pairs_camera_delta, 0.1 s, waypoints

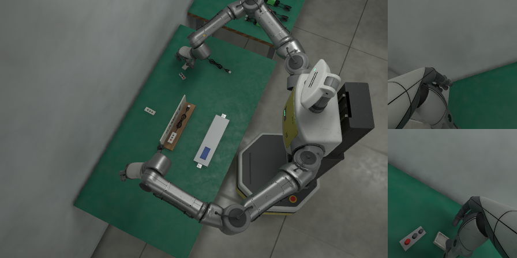R -57 -375 2027, -2 34 94, -81 -56 19, 17, tips 16 27 122, 18 75 124, 7 47 80, -11 44 71. L -232 191 1519, 2 36 93, 100 4 -3, 104, tips 9 10 133, 25 -112 135, 6 -113 135, -11 -113 131. Camera 1780, -1 -36 -93

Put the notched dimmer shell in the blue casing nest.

R: position x=+12 y=+4 z=+7 rotation rx=-0.5 ry=-0.2 rz=-1.1 grip=+1 thumb thumb_x=+0 thumb_y=+0 thumb_z=+0 index index_x=+0 index_y=+0 index_z=+0 middle middle_x=+0 middle_y=+0 middle_z=+0 ring ring_x=+0 ring_y=+0 ring_z=+0 | L: position x=-1 y=+0 z=+0 rotation rx=+0.0 ry=+0.0 rz=+0.0
